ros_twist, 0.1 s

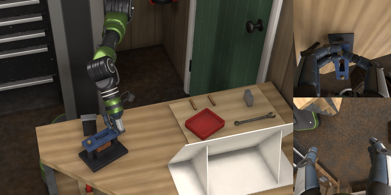R 660 -198 184, 0 0 -100, 100 0 0, 126, tips 0 -75 146, 12 74 147, -12 74 147. L 545 244 99, 0 0 -100, 81 59 0, 2, tips 0 10 128, 12 -10 130, -12 -9 130. Base. Camera 1667 448 1285, -74 -6 -67, -8 100 0

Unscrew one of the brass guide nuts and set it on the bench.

right_twist: {linear: {x: 0.000, y: 0.000, z: 0.000}, angular: {x: 0.00, y: 0.00, z: 0.00}}
right_gripper: {position: 0.126}
right_thumb: {thumb_x: 0.000, thumb_y: 0.000, thumb_z: 0.000}
right_index: {index_x: 0.000, index_y: 0.000, index_z: 0.000}
right_middle: {middle_x: 0.000, middle_y: 0.000, middle_z: 0.000}
left_twist: {linear: {x: -0.004, y: 0.004, z: -0.003}, angular: {x: 0.01, y: 0.00, z: 1.26}}
left_gripper: {position: 0.000}
left_thumb: {thumb_x: 0.000, thumb_y: 0.000, thumb_z: 0.000}
left_index: {index_x: 0.000, index_y: 0.000, index_z: 0.000}
left_middle: {middle_x: 0.000, middle_y: 0.000, middle_z: 0.000}
cmd_vel: {linear: {x: 0.000, y: 0.000}, angular: {z: 0.00}}
